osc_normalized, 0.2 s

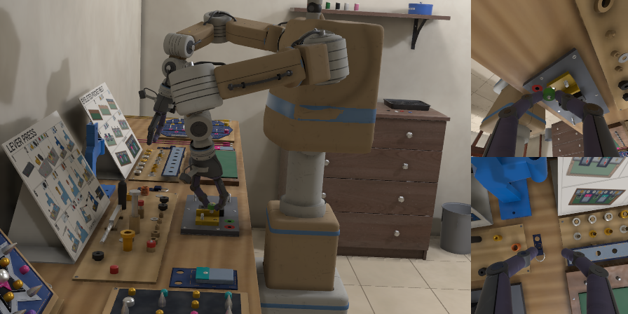R 450 -291 148, 28 -2 -96, -19 -98 -4, 38, tips 0 -28 145, 0 27 146. L 251 107 76, -17 -29 -94, 82 -57 3, 15, tips 0 15 145, 0 -16 146. Base. Camera 237 1543 562, -3 -97 -24, -100 1 5

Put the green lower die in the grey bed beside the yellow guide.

[0.001, -0.003, -0.001, 0.000, 0.000, 0.000, 0.40, 0.000, 0.000, 0.000, 0.000, 0.000, 0.000, -0.165, -0.198, -0.030, 0.007, 0.018, -0.183, 1.00, 0.000, 0.000, 0.000, 0.000, 0.000, 0.000, 0.000, 0.000, 0.000]
